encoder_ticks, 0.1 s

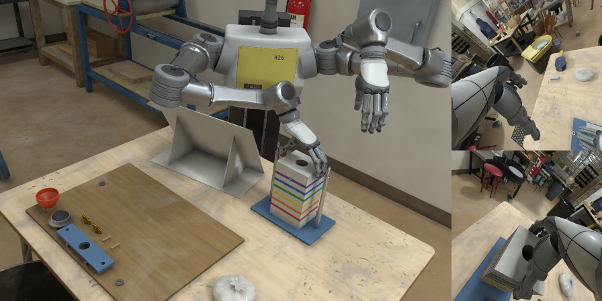R joints 89 36 -87 131 46 -67 81, 480 102 217, 0 0 -100, 71 70 0, 104, tips 8 -21 127, 25 123 128, 7 123 130, -11 123 126. L joints 85 64 -47 119 76 -99 70, 621 195 463, 0 0 -100, -100 0 0, 104, tips 9 10 133, 25 -112 135, 6 -113 135, -11 -113 131. Torso joints 672. Base. Camera 1613 -204 953, -85 4 -52, 2 100 6
3057,2455,1061,3543,2576,1285,2964,104,8,-21,127,25,123,128,7,123,130,-11,123,126,3017,2775,1515,3405,2911,925,2845,104,9,10,133,25,-112,135,6,-113,135,-11,-113,131,672,0,0,2048

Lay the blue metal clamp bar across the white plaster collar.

3071,2463,1074,3546,2600,1285,2959,104,8,-21,127,25,124,128,7,125,129,-11,125,125,3017,2775,1515,3406,2911,925,2845,104,9,10,133,25,-112,135,6,-113,135,-11,-113,131,672,0,0,2048
